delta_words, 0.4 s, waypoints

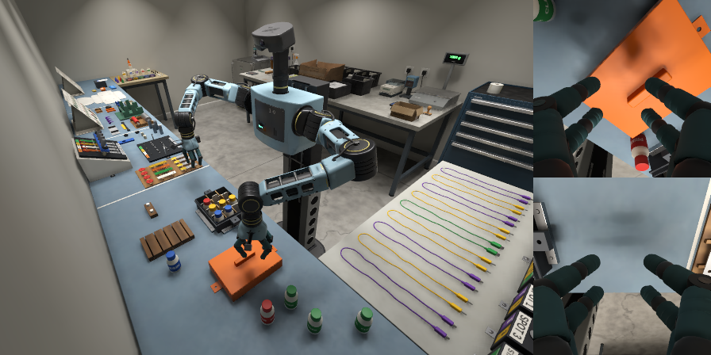R -377 620 1031, 0 100 0, -62 0 78, 41, tips 19 -29 131, 19 29 131, -19 28 131, -19 -28 131. L -57 639 505, 0 100 1, -99 -1 12, 42, tips 19 29 131, 19 -29 131, -19 -29 131, -19 29 131. Base. Camera 768, -2 57 82, 100 3 0

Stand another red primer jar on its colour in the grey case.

R right 0 close 1t500499500i500500500m500500500r500500500 L right 37 down 8 near 118 tipnear 1 cw 1 close 1t500500500i500500501m500500500r500500500 B501500500
